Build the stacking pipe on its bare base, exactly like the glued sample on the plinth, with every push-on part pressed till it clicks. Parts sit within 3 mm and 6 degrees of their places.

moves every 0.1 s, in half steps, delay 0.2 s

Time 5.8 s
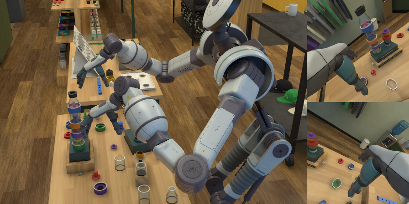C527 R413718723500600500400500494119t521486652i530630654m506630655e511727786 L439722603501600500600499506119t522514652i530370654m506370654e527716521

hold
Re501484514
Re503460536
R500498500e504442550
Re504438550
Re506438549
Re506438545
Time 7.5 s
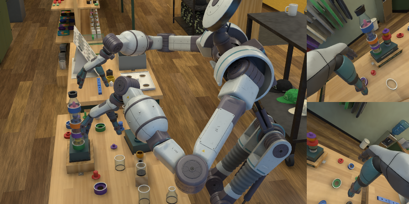C527 R413718723500600500400500494119t521486652i530630654m506630655e513688809 L438722603501600500600499506119t522514652i530370654m506370654e527716521

Re502496502
hold
hold
hold
B497498504
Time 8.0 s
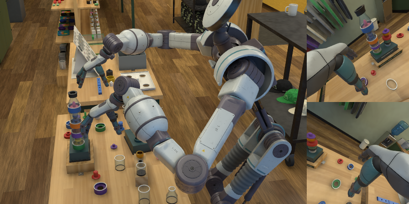C527 R413717723499600500400499494119t521486652i530630654m506630655e513683810 L438722603501600500600499506119t522514652i530370654m506370654e527715521

B488493514
B476486528
B464479542
B455473552
B449469559
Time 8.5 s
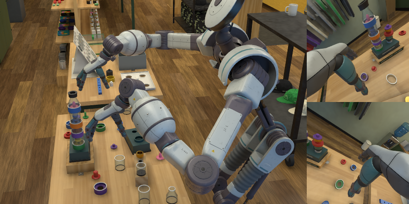C527 R415718716500600500401500488119t521486652i530630654m506630655e512683810 L447723598502600500599498512119t522514652i530370654m506370654e538716522

B447467562
B448468562
B452470559
B458474552
B466479541
